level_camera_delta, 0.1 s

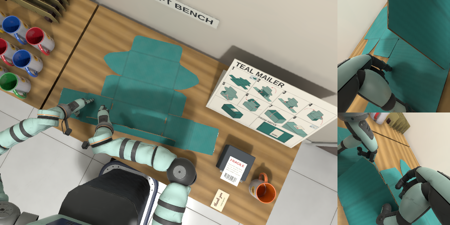R -266 998 83, -1 100 2, -17 -2 99, 23, tips 16 15 89, 13 66 91, 5 37 63. L -389 1079 138, 0 100 0, -68 0 -74, 61, tips 13 10 103, 13 -89 104, 5 -37 63. Base. Camera 1090, -1 99 11, 100 1 0

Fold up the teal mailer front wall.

R508511523498504499501t500498500i500500500m500500500 L500509499500500500485t502494502i501504502m500500500 B500500500
